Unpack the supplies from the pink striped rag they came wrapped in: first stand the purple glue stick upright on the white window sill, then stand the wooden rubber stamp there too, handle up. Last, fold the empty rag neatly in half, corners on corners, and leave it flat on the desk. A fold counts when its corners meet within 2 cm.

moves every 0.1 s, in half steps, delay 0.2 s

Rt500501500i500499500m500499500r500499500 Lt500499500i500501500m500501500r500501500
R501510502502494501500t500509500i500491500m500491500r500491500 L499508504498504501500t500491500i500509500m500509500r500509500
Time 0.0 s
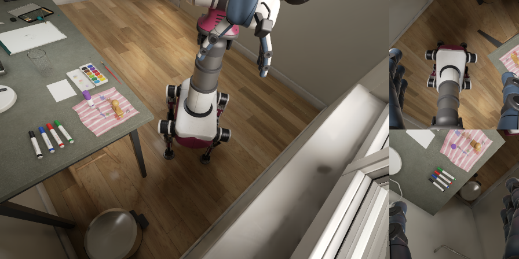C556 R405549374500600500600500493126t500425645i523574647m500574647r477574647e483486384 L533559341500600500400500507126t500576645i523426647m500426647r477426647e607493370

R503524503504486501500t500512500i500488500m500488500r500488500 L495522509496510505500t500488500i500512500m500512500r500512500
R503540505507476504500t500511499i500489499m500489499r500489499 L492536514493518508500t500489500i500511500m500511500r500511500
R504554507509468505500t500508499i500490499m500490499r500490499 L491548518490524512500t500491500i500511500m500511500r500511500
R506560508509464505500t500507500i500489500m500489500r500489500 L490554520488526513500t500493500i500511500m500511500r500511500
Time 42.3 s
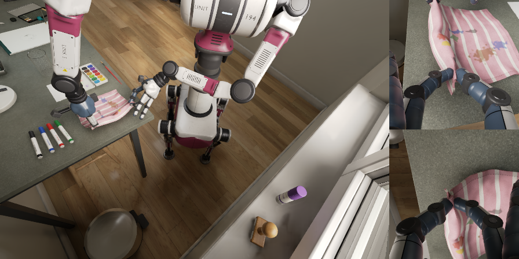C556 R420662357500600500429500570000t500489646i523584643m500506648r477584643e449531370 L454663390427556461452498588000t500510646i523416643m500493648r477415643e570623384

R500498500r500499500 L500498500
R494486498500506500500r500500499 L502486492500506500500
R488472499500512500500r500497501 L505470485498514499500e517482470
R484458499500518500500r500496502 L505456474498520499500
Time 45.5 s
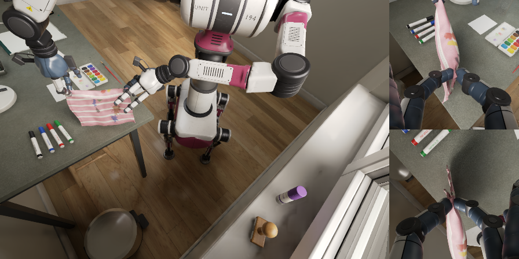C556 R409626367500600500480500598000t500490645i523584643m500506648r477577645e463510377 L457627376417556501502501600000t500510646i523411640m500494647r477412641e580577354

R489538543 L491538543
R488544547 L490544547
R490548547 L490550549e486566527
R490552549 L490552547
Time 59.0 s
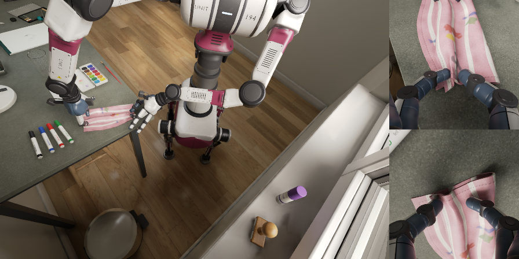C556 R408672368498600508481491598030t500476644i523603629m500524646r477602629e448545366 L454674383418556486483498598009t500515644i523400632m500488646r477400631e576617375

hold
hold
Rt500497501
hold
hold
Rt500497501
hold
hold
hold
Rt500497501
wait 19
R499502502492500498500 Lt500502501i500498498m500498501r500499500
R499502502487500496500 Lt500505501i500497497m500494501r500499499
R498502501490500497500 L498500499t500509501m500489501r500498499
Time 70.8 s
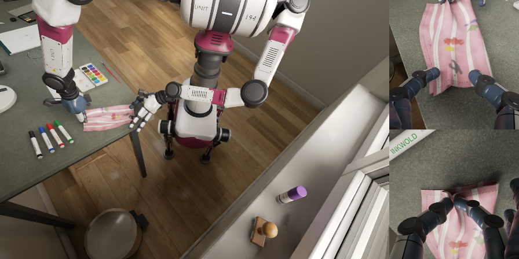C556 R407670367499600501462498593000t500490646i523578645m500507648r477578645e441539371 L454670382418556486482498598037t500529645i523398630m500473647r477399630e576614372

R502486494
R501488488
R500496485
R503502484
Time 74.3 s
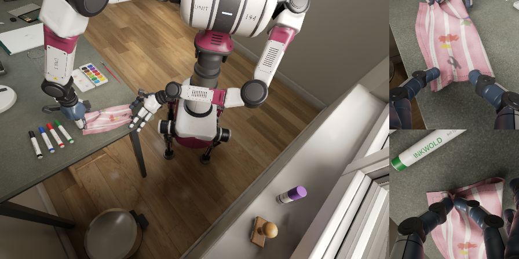C556 R408671360499600501462498593000t500490646i523578645m500507648r477578645e446544367 L454670382418556486482498598037t500529645i523398630m500473647r477399630e576614372

R501500498
R501500496t500518490i500506497m500473484r500506497
R501502496t500503496i500514492m500493494r500514492
R502502494t500493498i500518489m500508498r500523485
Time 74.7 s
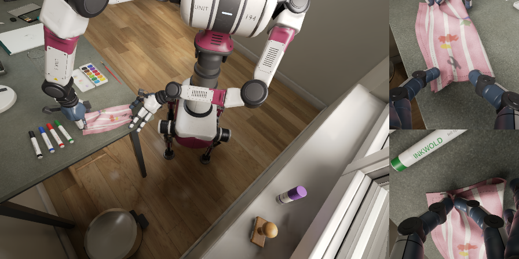C556 R408672360499600501462498593000t500490646i523578645m500507648r477578645e446544367 L454670382418556486482498598037t500529645i523398630m500473647r477399630e576614372

R502500494t500491499i500516489m500510499r500519487
R502500494t500490500i500512491m500511500 L500496500
R501500496t500495501i500508494m500506501r500505496 L500480500e502494494
R503500497m500501500 L500462500e504484487
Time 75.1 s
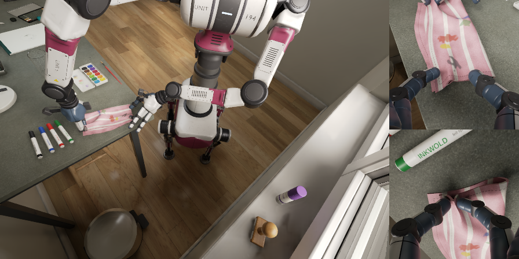C556 R408672358499600501462498593014t500483644i523598633m500515646r477601631e447544367 L454669382418556486483498598037t500529645i523398630m500473647r477399630e576614372

L502446501e504474478
R500496500m500499500 L506438502e506468473
R500480500e496478507 L512428503e509462469
R500460500e502462509 L516420503e512456468
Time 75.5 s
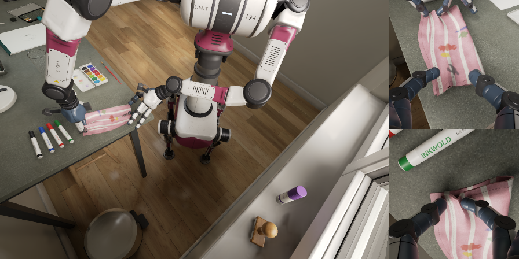C556 R409672358499600501462498593018t500481645i523603629m500517646r477603629e448544366 L455659382418556486482498598037t500529645i523398630m500473647r477399630e577609368

R501438502e514448508 L513432504e509460476
R505426506e526438510 L510450503e505472483
R506412508e533430514 L504474501e503486490
R507404511e540426518 Le501496496
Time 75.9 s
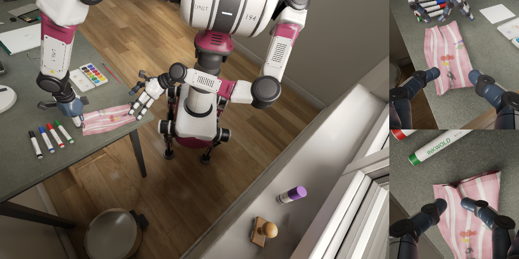C556 R409662358499600501462499593018t500481645i523603629m500517646r477603629e448537368 L458645383418556486482498598037t500529645i523398630m500473647r477399630e579603363

R506414508e537438517
R505436506e530458513
R501468502e517478507 L500500500
Re506494502
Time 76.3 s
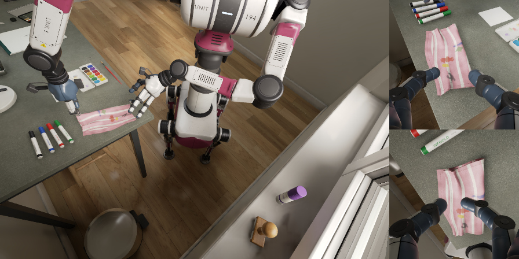C556 R410642360499600501462499593018t500481645i523603629m500517646r477603629e457520372 L458643383418556486482498598037t500529645i523398630m500473647r477399630e579601362

R500500500
hold
hold
hold
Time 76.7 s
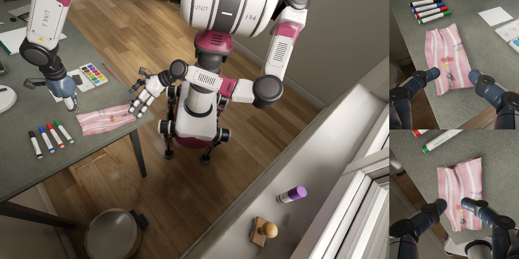C556 R410641361499600501462499593018t500481645i523603629m500517646r477603629e458519373 L458643383418556486482498598037t500529645i523398630m500473647r477399630e579601362

hold
hold
hold
hold
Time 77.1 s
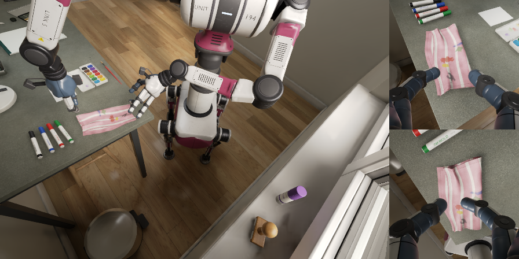C556 R410641361499600501462498593018t500481645i523603629m500517646r477603629e458519372 L458643383418556486482498598037t500529645i523398630m500473647r477399630e579601362

hold
hold
hold
hold
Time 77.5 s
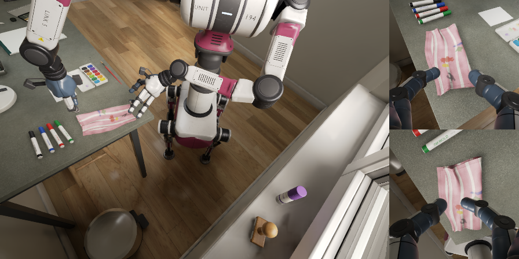C556 R411641361499600501462498593018t500481645i523603629m500517646r477603629e458519372 L458643383418556486482498598037t500529645i523398630m500473647r477399630e579601362

done
